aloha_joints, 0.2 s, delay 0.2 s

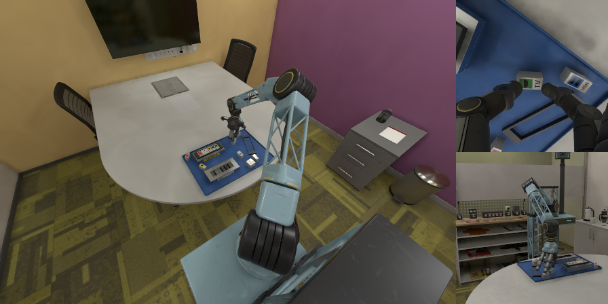R joints 53 62 40 83 134 -52 -119, 741 -364 811, 0 1 -100, 51 -86 -1, 28, tips 0 -27 176, 30 123 159, 0 25 178, -30 123 159. Torso joints 506. Camera 6 161 1656, 56 -36 -75, -54 -84 0
[0.921, 1.088, 0.705, 1.453, 2.334, -0.908, -2.077, 0.18, 0.000, -0.027, 0.176, 0.030, 0.123, 0.159, 0.000, 0.025, 0.178, -0.030, 0.123, 0.159, 0.506]

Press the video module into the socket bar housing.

[0.919, 1.095, 0.702, 1.454, 2.328, -0.900, -2.072, 0.18, 0.000, -0.027, 0.176, 0.030, 0.125, 0.157, 0.000, 0.024, 0.178, -0.030, 0.125, 0.157, 0.506]
